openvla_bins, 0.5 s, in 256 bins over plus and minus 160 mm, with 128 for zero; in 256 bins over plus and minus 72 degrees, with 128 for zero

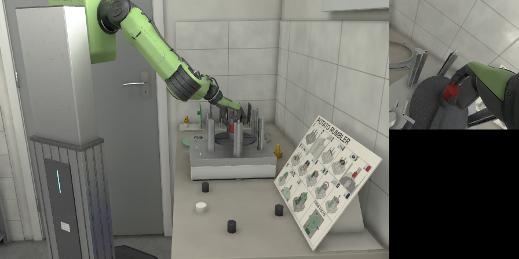R 162 -17 1469, 15 93 35, 98 -18 5, 28, tips 12 26 123, 26 68 126, 11 71 126, -10 43 56. Base. Camera 1360, -2 -95 -30

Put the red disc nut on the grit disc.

127 128 128 130 157 144 43 118 86 154 133 156 142 129 151 139 128 128 128 128 128 128
